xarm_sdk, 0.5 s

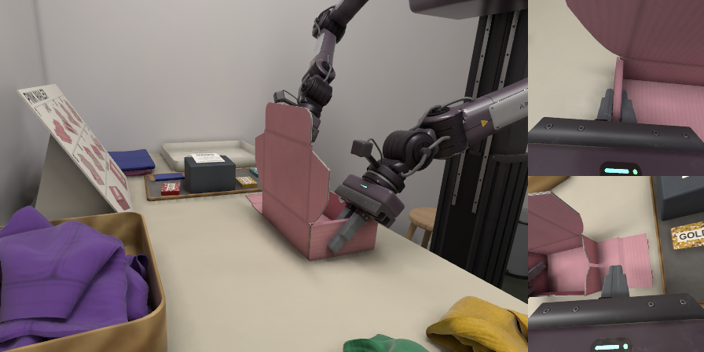R 395 -178 99, 53 27 -80, -5 -94 -34, 0. L 457 120 29, 67 -2 -74, -3 -100 0, 9. Base. Camera 788 549 290, -40 -87 -27, -91 41 4
right.set_servo_cartesian([394.8, -178.0, 98.8, -156.9, -29.0, -14.6])
right.set_gripper_position(0)
left.set_servo_cartesian([457.3, 120.2, 28.8, 179.8, -42.1, -1.6])
left.set_gripper_position(70)
base.move(0.0, 0.0, 0.0)

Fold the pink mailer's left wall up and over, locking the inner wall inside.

right.set_servo_cartesian([407.0, -245.3, 74.2, -140.2, -17.7, -17.7])
right.set_gripper_position(2)
left.set_servo_cartesian([457.2, 121.5, 29.4, 176.6, -41.6, 0.6])
left.set_gripper_position(35)
base.move(0.0, -0.1, 0.0)
